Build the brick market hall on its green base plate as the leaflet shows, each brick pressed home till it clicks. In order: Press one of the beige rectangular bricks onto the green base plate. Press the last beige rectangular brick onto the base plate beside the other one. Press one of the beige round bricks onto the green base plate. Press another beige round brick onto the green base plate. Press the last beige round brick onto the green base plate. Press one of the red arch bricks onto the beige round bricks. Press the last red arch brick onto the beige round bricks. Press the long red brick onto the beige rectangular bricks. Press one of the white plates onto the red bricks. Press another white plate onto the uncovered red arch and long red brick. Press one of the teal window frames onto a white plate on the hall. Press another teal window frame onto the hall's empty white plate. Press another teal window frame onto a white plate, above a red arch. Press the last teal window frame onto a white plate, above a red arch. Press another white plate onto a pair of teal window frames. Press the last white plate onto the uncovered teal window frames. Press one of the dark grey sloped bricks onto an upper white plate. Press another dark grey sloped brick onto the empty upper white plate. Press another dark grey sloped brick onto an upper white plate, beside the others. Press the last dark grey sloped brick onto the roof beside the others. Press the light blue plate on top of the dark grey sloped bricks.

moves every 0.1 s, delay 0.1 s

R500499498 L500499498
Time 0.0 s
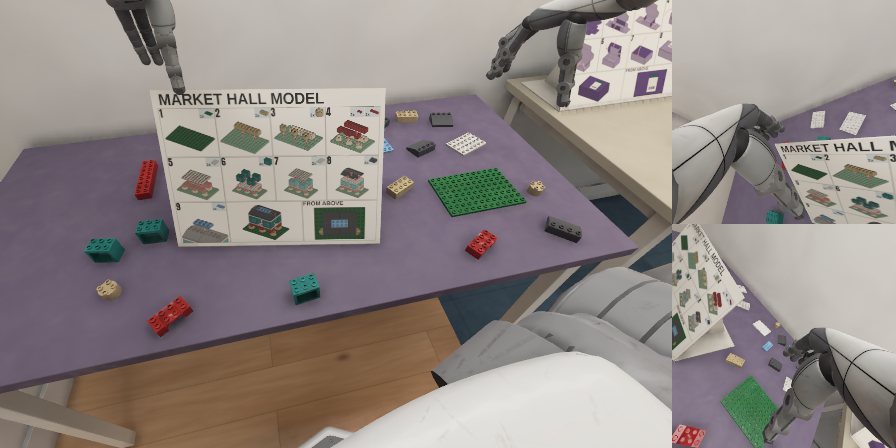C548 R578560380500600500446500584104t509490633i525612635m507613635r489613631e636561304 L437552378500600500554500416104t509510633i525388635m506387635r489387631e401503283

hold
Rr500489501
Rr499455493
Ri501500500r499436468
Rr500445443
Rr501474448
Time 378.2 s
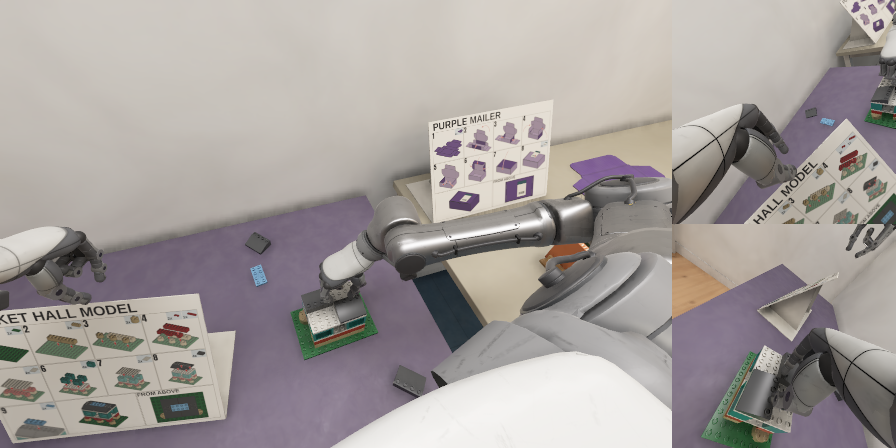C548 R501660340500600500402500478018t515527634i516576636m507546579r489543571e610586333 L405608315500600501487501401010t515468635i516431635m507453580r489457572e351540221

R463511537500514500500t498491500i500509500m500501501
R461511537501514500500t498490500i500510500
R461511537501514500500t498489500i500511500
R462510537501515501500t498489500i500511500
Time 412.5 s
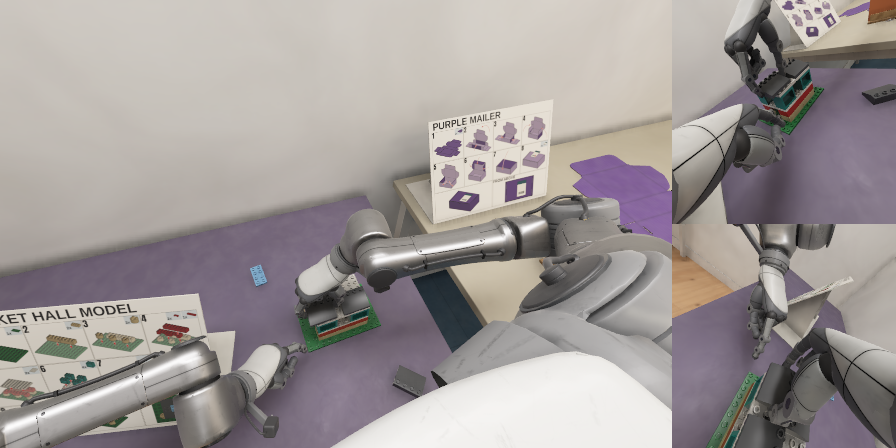C548 R491664333500600500405500470040t512511634i517585635m507549568r488547560e599598334 L476681301523597496478501402000t527415602i531381631m505457571r489460563e379606247

L507512510
L504507507
L502504503
hold
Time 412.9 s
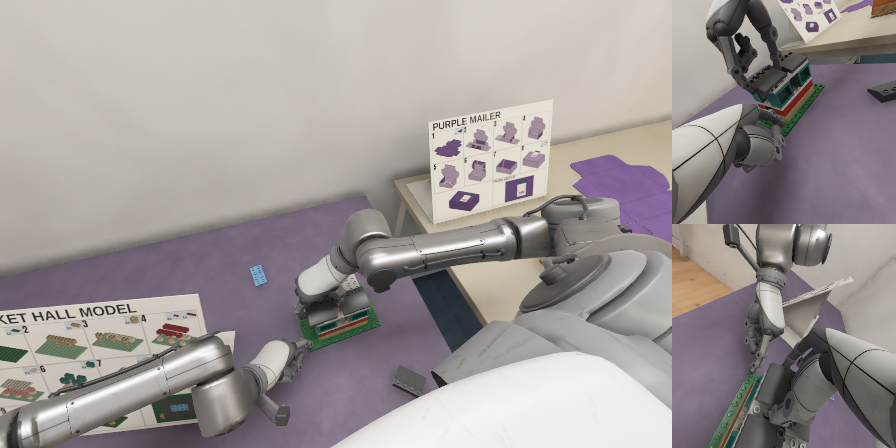C548 R491664333500600500405500470040t512511634i517585635m507549568r488547560e599598334 L478686305523597496478502402000t527415602i531381631m505457571r489460563e383609250

L500500500
hold
L500499499
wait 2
L500500501
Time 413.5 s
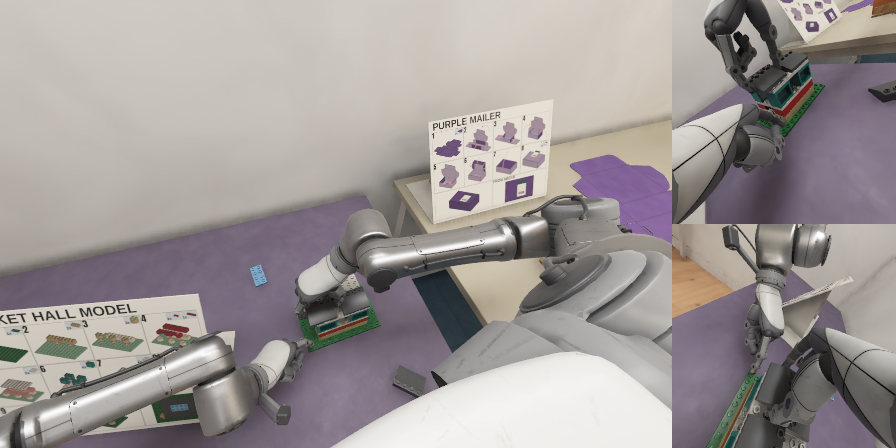C548 R491664333500600500405500470040t512511634i517585635m507549568r488547560e599598334 L478686305523597497478502402000t527415602i531381631m505457571r489460563e384609250

L500502503
L501504505
L502506507
L501507505
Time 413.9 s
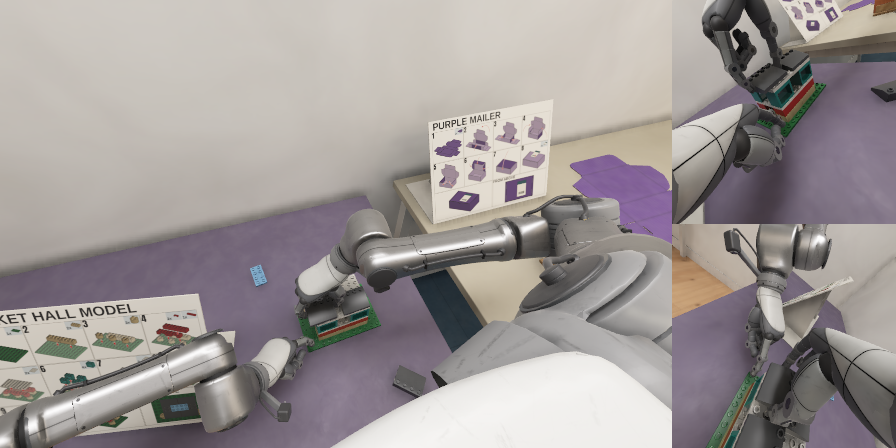C548 R491664333500600500405500470040t512511634i517585635m507549568r488547560e599598334 L478687307523597496478502402000t527415602i531381631m505457571r489460563e385610251

L500507501
L500507499
L500506499
L500505499
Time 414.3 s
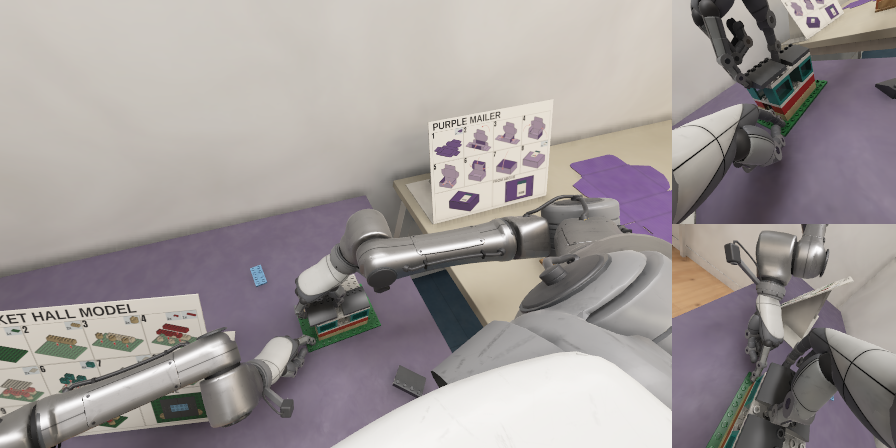C548 R491664333500600500405500470040t512511634i517585635m507549568r488547560e599598334 L479691308523597496478502402000t527415602i531381631m505457571r489460563e386611251

L500504499
hold
L500503499499500500500
R500497499
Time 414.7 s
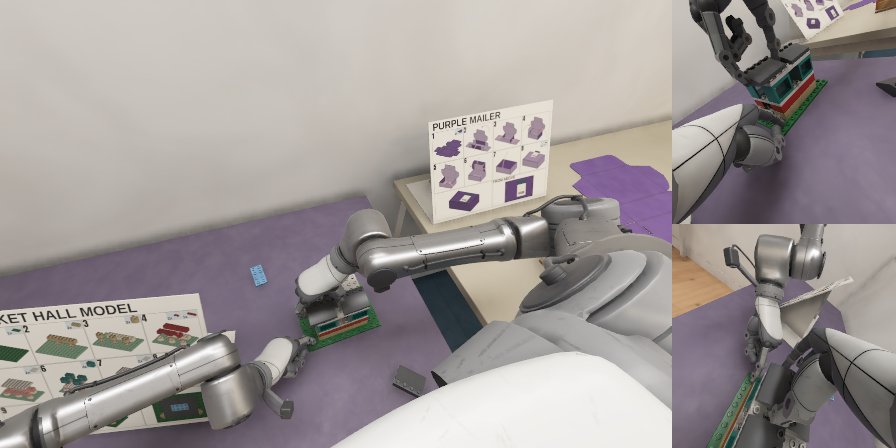C548 R491664333500600500405500470040t512510634i517584635m507549568r488547560e599598335 L479692309524597498478503402000t527415602i531381631m505457571r489460563e387612251

R500495499
R499493499
R499492499 L500502498i499501501
R500494499
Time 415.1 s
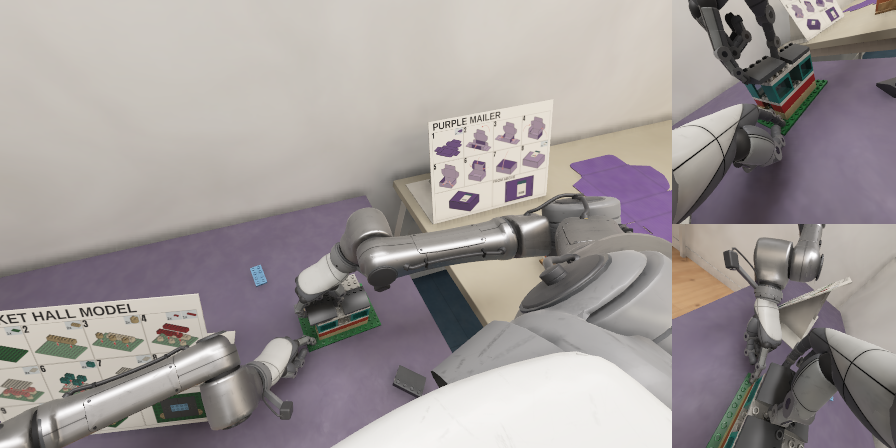C548 R491663333500600500405500470040t512510634i517584635m507549568r488547560e599598335 L479692309525597498479504402000t527415602i532381631m505457571r489460563e387612250

R500496499 Li498501501
R500497499 Li498502501
hold
Li499501500
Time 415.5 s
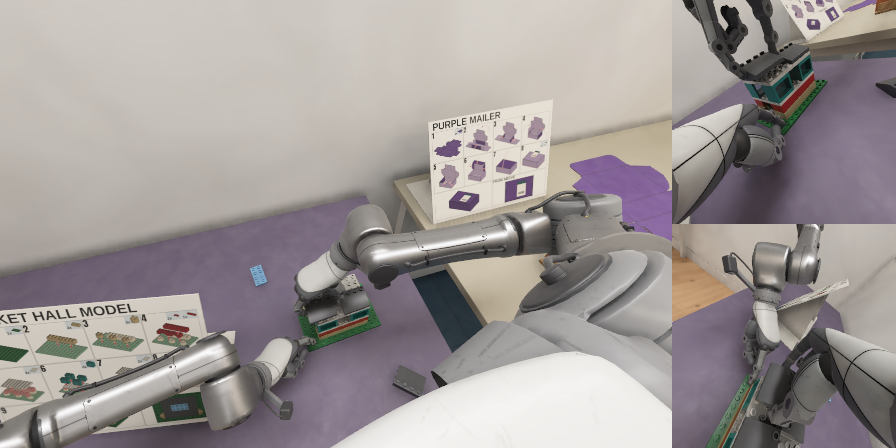C548 R490661333500600500405500470040t512510634i517584635m507549568r488547560e599597335 L479692309525597498479504402000t527415602i531380631m505457571r489460563e387612250

R500500499
Li499502501
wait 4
R499500499
Li498502500
hold
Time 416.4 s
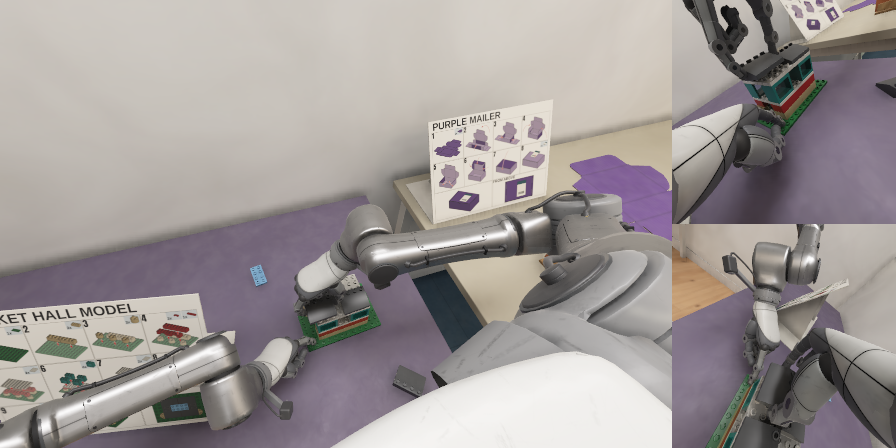C548 R490661333500600500405500470040t512510634i517584635m507549568r488547560e599597335 L479692309525597498478504402000t527415602i531381631m505457571r489460563e387612250

R500499499
Li498503501
R500497499
R500494499 L500501498
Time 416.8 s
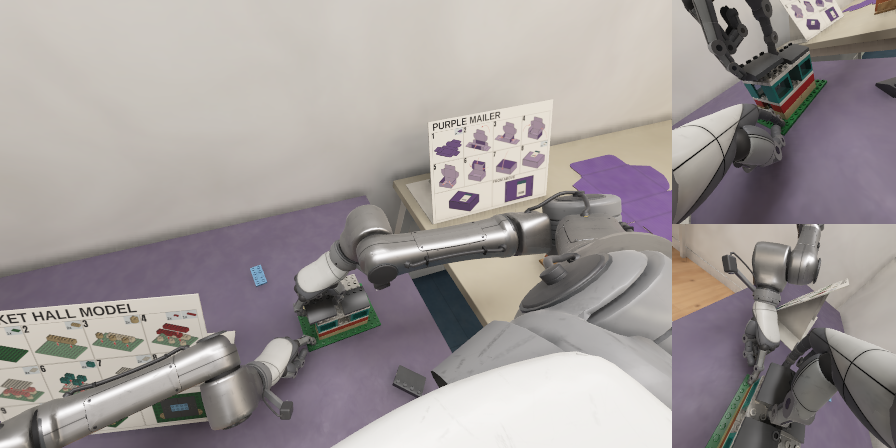C548 R490661333500600500405500470040t512510634i517584635m507549568r488547560e599597335 L479692309525597498478504402000t527415602i531380630m505457571r489460563e387612250

R500491498 Li498504502
R499489497t504518499i500483498
R498490495 L499500498i499504502
R498494492501500500500 L499501497
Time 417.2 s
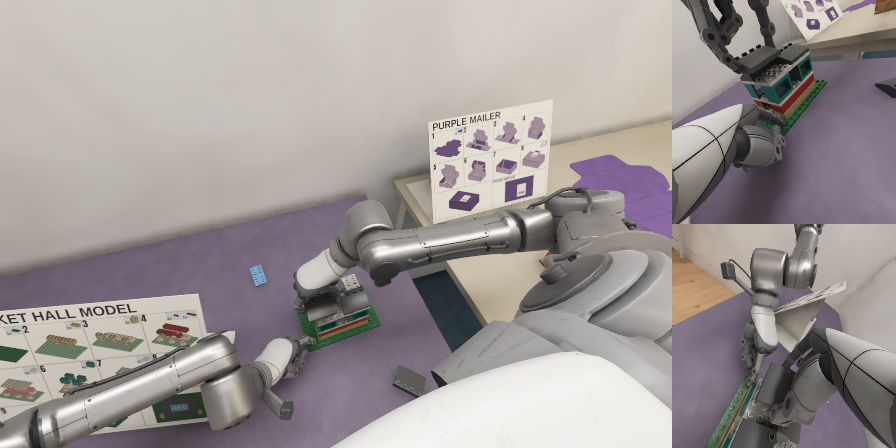C548 R490658332500600500405500470040t512511634i516585635m507549568r488547560e600596336 L479692309524597498478503402000t527415602i531381631m505457571r489460563e387612251

R497498491 L500501495
R497499490501500501500 L500501491
R498499490502500501500 L500501489i499505502
R498499489 L499501488
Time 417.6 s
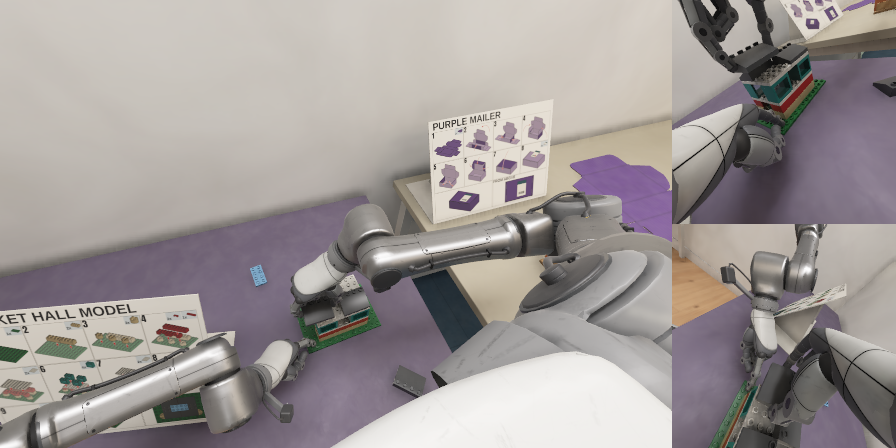C548 R489657329499600501405500470040t512511634i515585635m507549568r488547560e599597335 L479692307524597498478503402000t527415602i531380630m505457571r489460563e386612250

R497499489 L499501488i500506502
R497499490501500500500 L500501488i500507502
R497500492 L500501488e499505490
R498500493501500500500 L500501488e500508486
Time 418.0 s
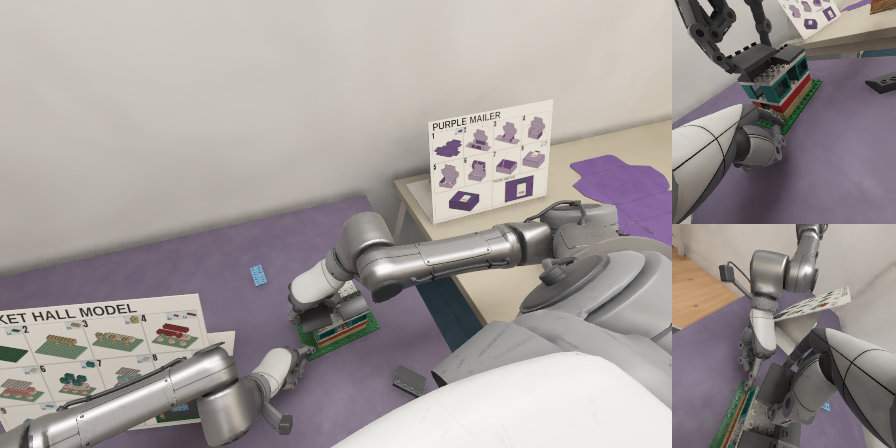C548 R488657325499600503405500470040t512511634i515585635m507549568r488547560e599600333 L479692303524597498478503402000t527415602i531381631m505457571r489460563e385613247

L499501490i499506502e500507488
L500501492e500505492
L500500495e500502496
L500498497i499507503
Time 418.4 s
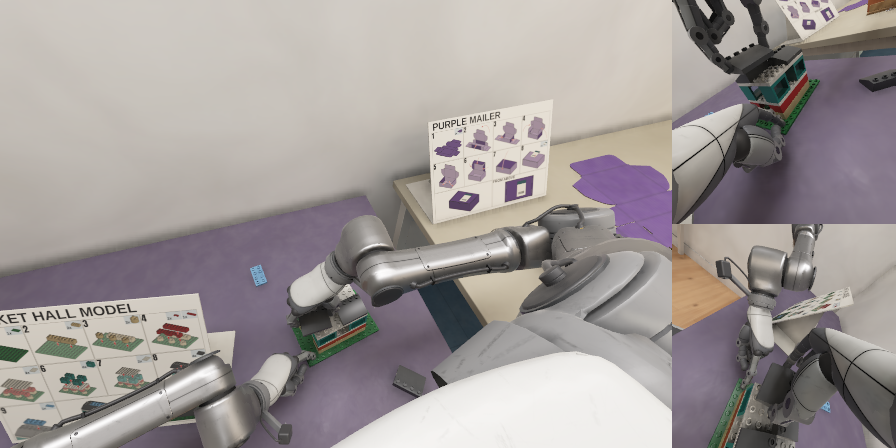C548 R488657324499600504405500470040t512511634i515585635m507549568r488547560e599602332 L479692300524597498479503402000t527415602i531381631m505457571r489460563e385616241

L500494497
L501489495
L502486491
L503484486500502501500i500498499
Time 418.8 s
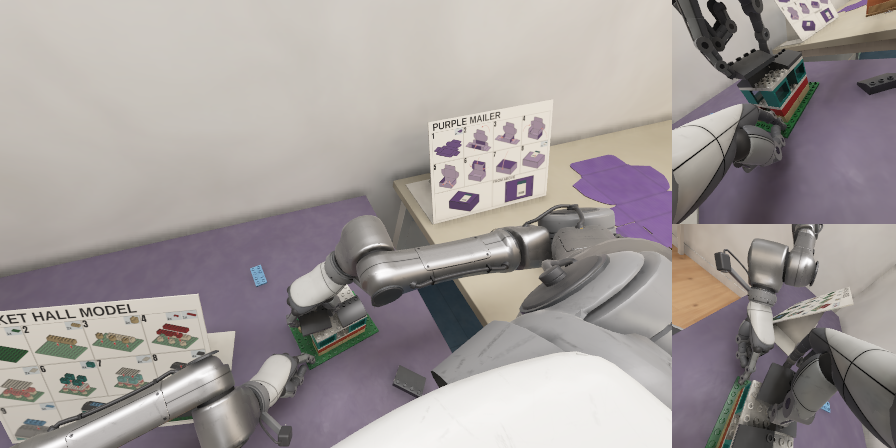C548 R488657324499600503405500470040t512511634i515585635m507549568r488547560e599602332 L479689298524597497479502402000t527415602i530387633m505457571r489460563e385616240

R500499498 L502480482500504502500i501495498
Rt502517498i503482497 L500474481501507503500i501494498
Rt502517498 L498469482501509505500
Rt501517498 L497467482501510505500
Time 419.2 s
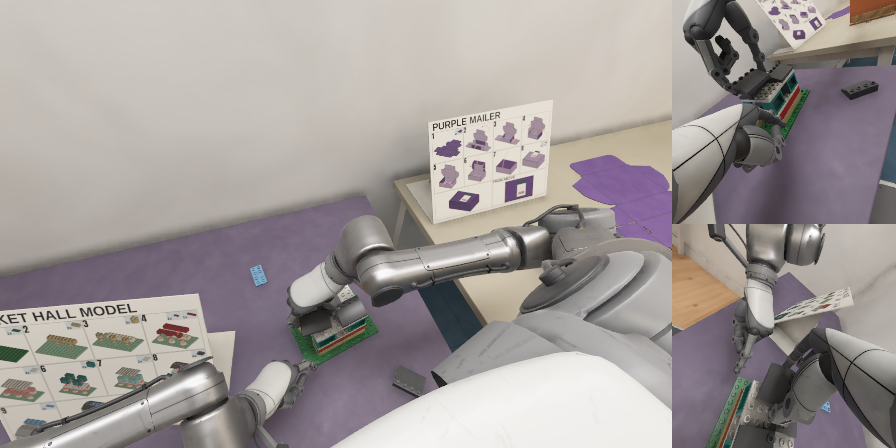C548 R488657324499600504405500470040t512511634i516585635m507549568r488547560e599602332 L480679291520598496471502404000t527415602i531382632m505457571r489460563e381613240

Rt501518498 L496467483502510505500
Rt501518499 L497469483502510505500
Rt501518499 L497474485501509504500
Rt501518499 L498482490500506503500
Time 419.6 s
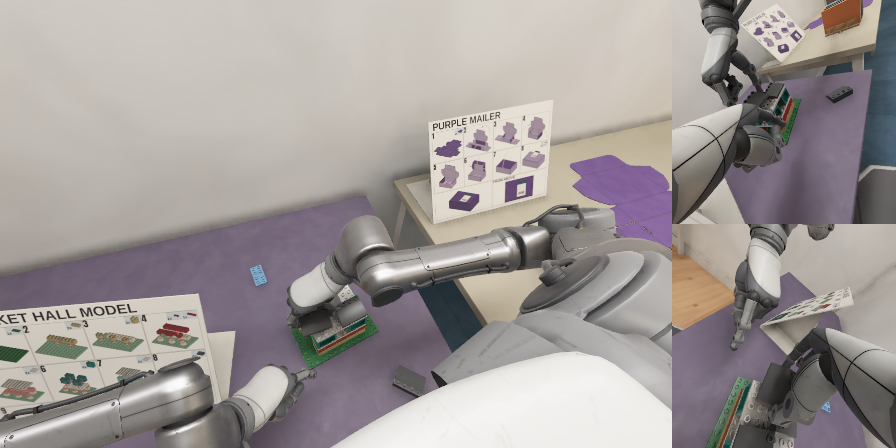C548 R488657324499600504405500470040t512510634i517584635m507549568r488547560e599602332 L478666285512599497458503409000t527415602i531381631m505457571r489460563e376604245

Rt501518498 L499490495500503502500
Rt501518498 L499496497
Rt501518498
Rt501518499
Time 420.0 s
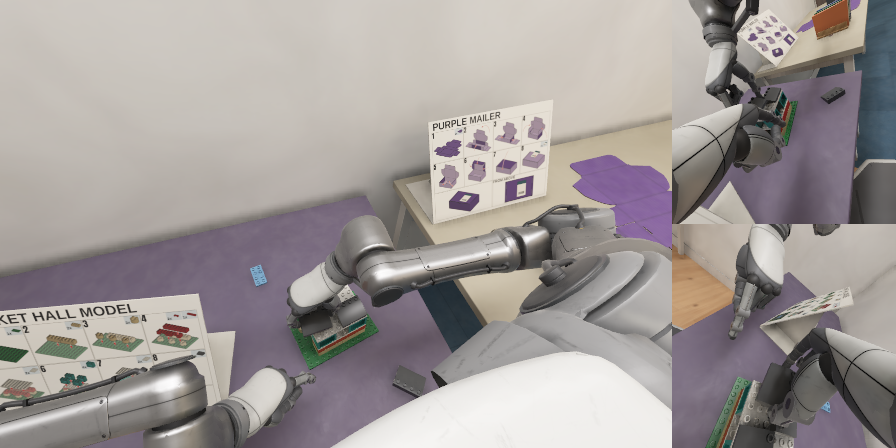C548 R488657324499600503405500470040t512510634i517584635m507549568r488547560e599602332 L477662283510599497454502411000t527415602i531381631m505457571r489460563e375600248

Rt501518499
R500500498501498500500t501518499
R501501496501495500500t501518498
R501503495501492499500t502518498
R501507494501490499500t502518498
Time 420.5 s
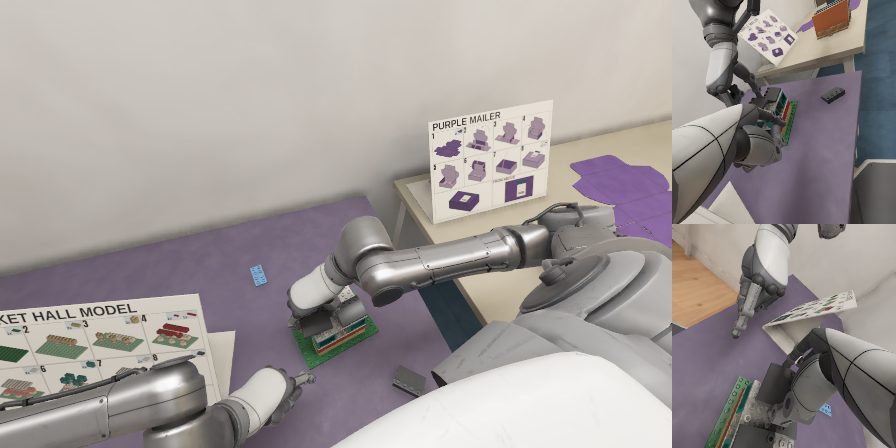C548 R488658323499600504406501465040t512510634i517584635m507549568r488547560e599601333 L477662283510599497454501411000t527415602i531381631m505457571r489460563e375600248

R501510495501492499500t501518498
R501513496t501518499
R500511498500499500500t501518499
R500507498t502518499
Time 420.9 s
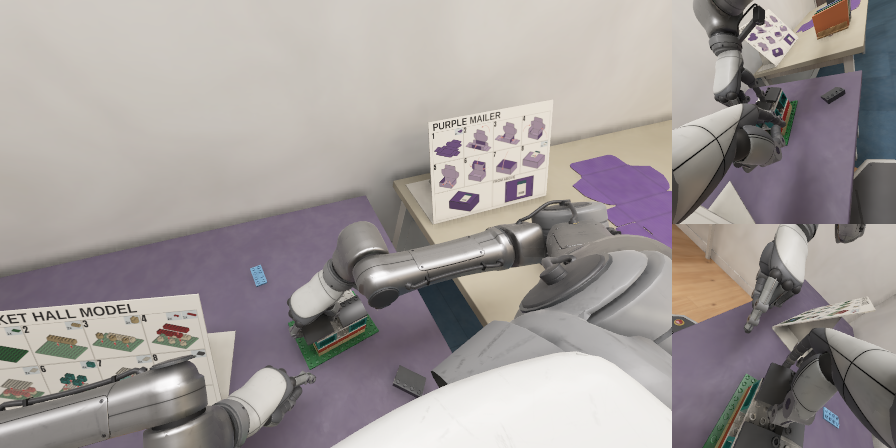C548 R489663322500600505410502457040t512510634i517584635m507549568r488547560e597601334 L477662283510599497454501411000t527415602i531381631m505457571r489460563e375600248

R500503499t502518498
R500501499t502518498
Rt501509500i501492499
Rt500500501i500500501
Rt500499500i500501500
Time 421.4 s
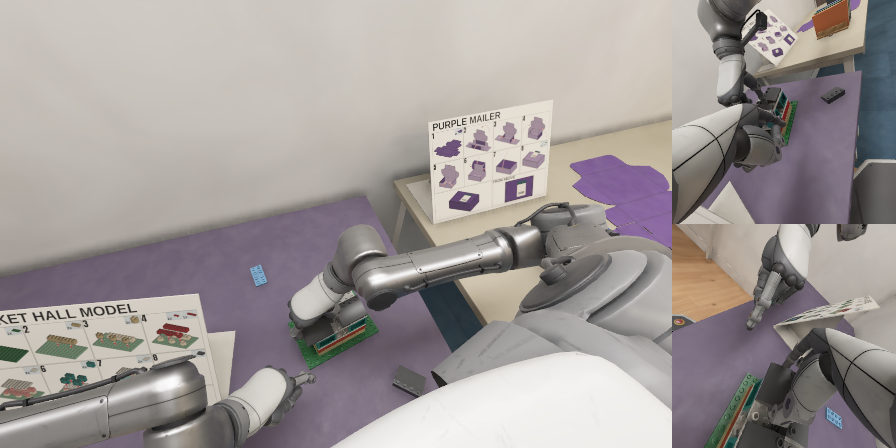C548 R489664322500600505410502457040t512510634i517584635m507549568r488547560e597602334 L477662283510599497454501411000t527415602i531381631m505457571r489460563e375600248

hold
Rt500499500i500500499
Rt500499500i500501500
Rt499496500i500504500
hold
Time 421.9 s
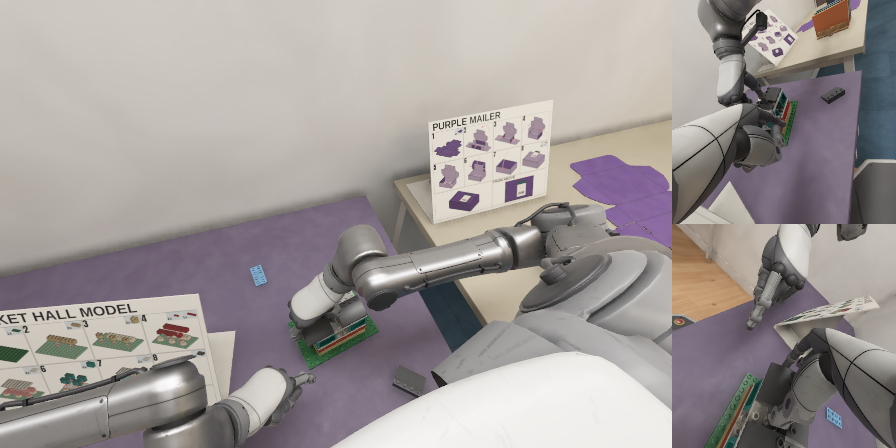C548 R489664322500600505410502457044t512507634i517587635m507549568r488547560e597602334 L477662283510599497454501411000t527415602i531381631m505457571r489460563e375600248

Rt500498500i500505500m500499503r500499503
Ri500505500m500498507r500499505
R500499498500500499500t500502500m500499509r500499506
R499498498501500497500m500499508r501499506
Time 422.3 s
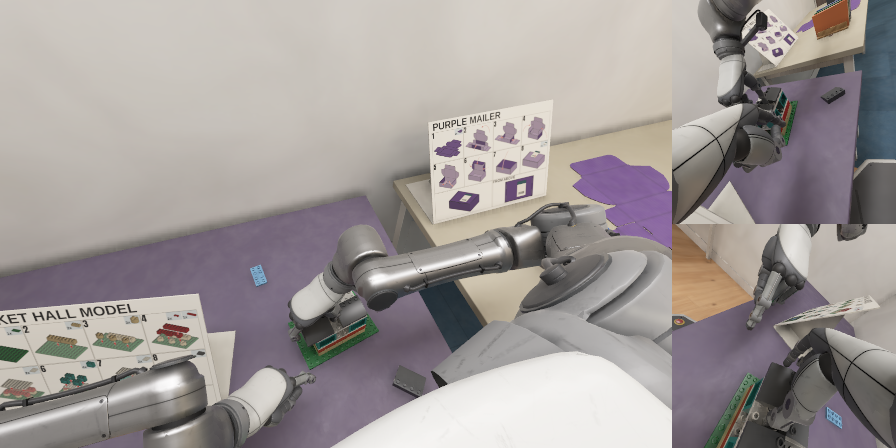C548 R489664322500600505410502457049t511505634i517593635m507547572r488546564e597602334 L477662283510599497454501411000t527415602i531381631m505457571r489460563e375600248

R499497498503500495500t500503500m500500506r501499505
R498496498505500492500r501498504
R497496498505500491500
R498497498504500493500r500499502
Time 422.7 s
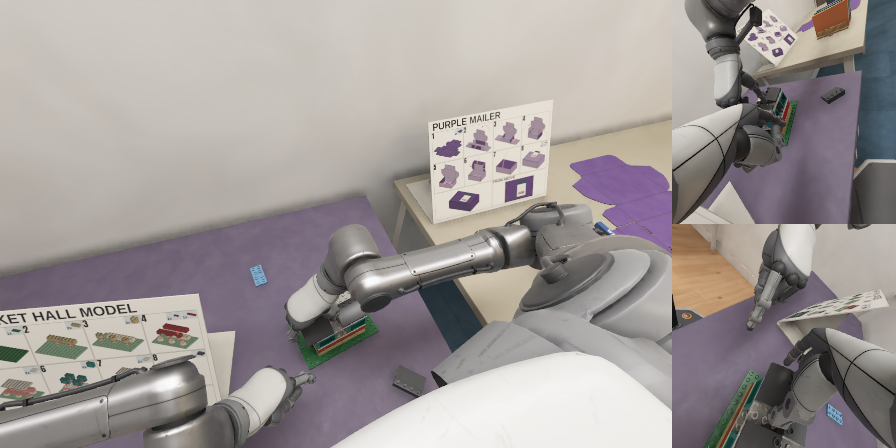C548 R488663322508599510411512457047t512507634i517594635m507547580r490544570e593603335 L477662283510599497454501411000t527415602i531381631m505457571r489460563e375600248

R500497498502500496500
R502498499
R505499501
R507499503
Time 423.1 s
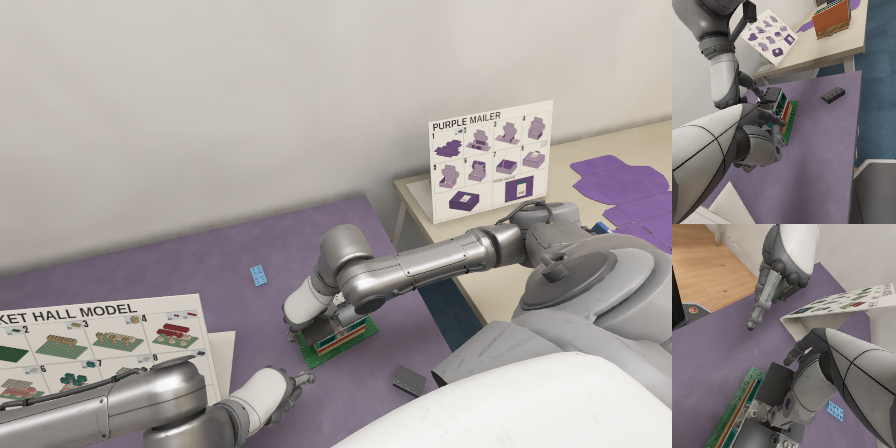C548 R489663322514598512411518457046t512508634i517594635m507547580r490543571e590604337 L477662283510599497454501411000t527415602i531381631m505457571r489460563e375600248

R507499503
R507500503
R508500504
R507499505
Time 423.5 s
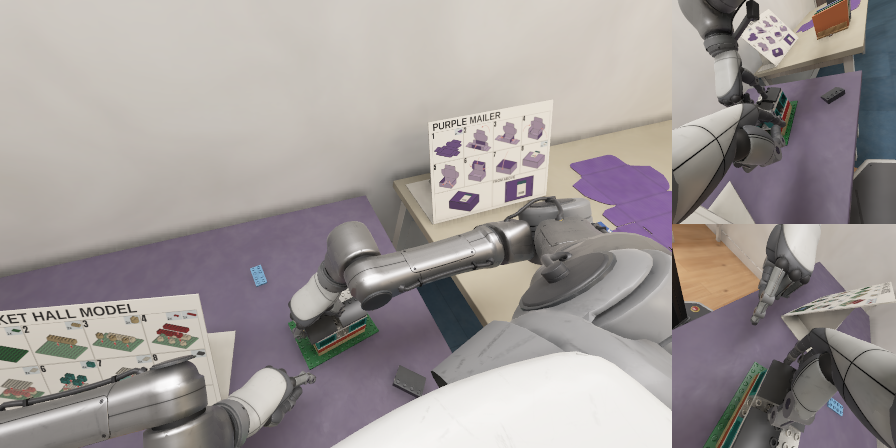C548 R492663324514598512411518457046t512508634i517594635m507547580r490543571e593602337 L477662283510599497454501411000t527415602i531381631m505457571r489460563e375600248

R506499505
R505499503
R503499501
hold
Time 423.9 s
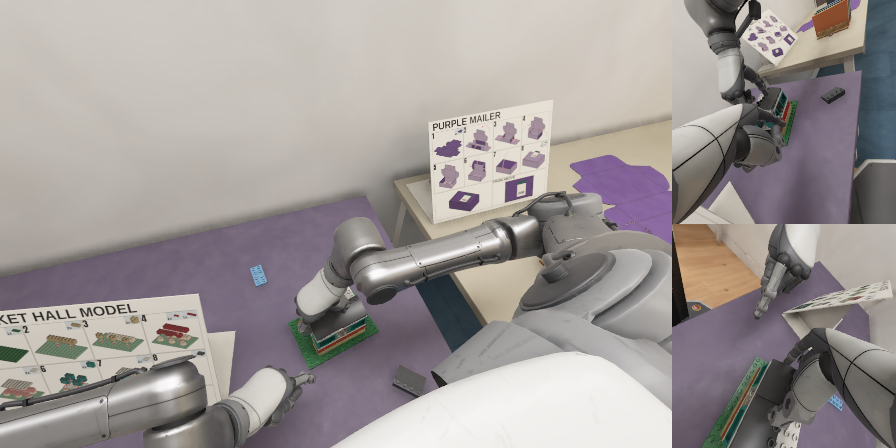C548 R495663326514598512411518457047t512508634i517595635m507547580r490543571e595599337 L477662283510599497454501411000t527415602i531381631m505457571r489460563e375600248

R499500499i499499500
R498500498
R498499498
R498499497
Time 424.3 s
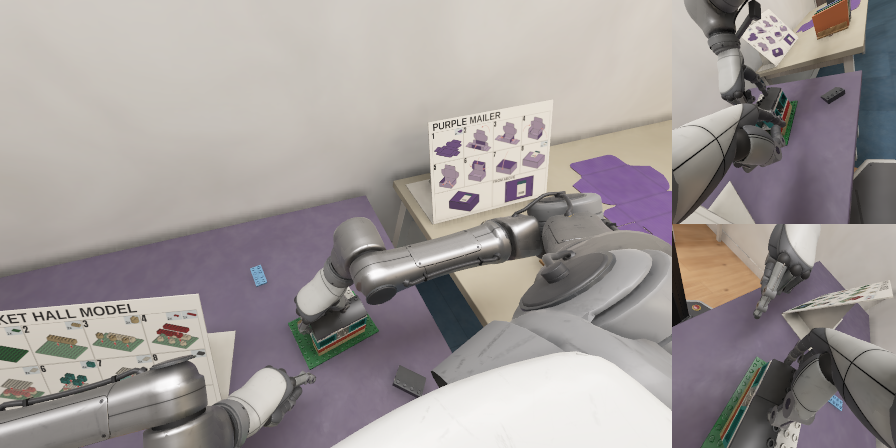C548 R494663326514598512411518457046t512508634i516594635m507547580r490543571e595599337 L477662283510599497454501411000t527415602i531381631m505457571r489460563e375600248

R498499497
hold
hold
hold
R500497499e499502499
